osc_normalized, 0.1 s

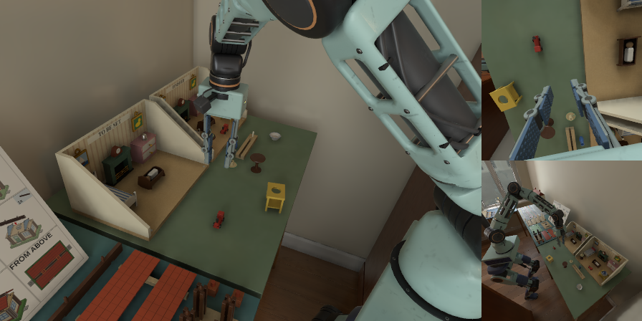R 520 -16 126, 1 1 -100, 88 47 1, 37. Base. Camera 103 436 557, 50 -65 -58, -74 -66 10

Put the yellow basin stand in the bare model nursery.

[-0.126, -0.077, 0.011, -0.011, -0.006, 0.029, 0.10, 0.000, 0.000, 0.000]
